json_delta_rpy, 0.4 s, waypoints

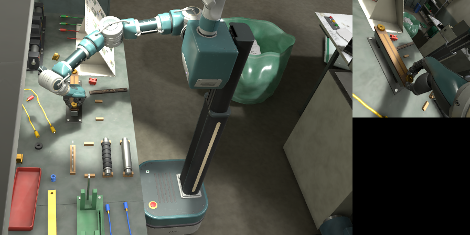R 547 -4 93, -1 -1 -100, -85 -52 2, 18, tips 15 31 124, 24 63 126, 6 64 125, -10 42 56, -22 42 51. Base. Camera 574 1259 1389, -25 -65 -72, -97 18 18

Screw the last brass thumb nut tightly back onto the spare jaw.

{"arm": {"position": {"x": -0.4, "y": -2.0, "z": 0.0}, "rotation": {"roll": 0.1, "pitch": -0.9, "yaw": -53.6}, "grip": 0.04, "thumb": {"thumb_x": 2.9, "thumb_y": 17.3, "thumb_z": -4.8}, "index": {"index_x": -1.8, "index_y": -10.1, "index_z": -3.1}, "middle": {"middle_x": -0.8, "middle_y": -9.1, "middle_z": -3.3}, "ring": {"ring_x": 0.5, "ring_y": -0.9, "ring_z": 1.1}, "little": {"little_x": 0.4, "little_y": 0.0, "little_z": -0.1}}, "base": {"forward": 0.1, "left": 0.0, "turn_left": 0.0}}
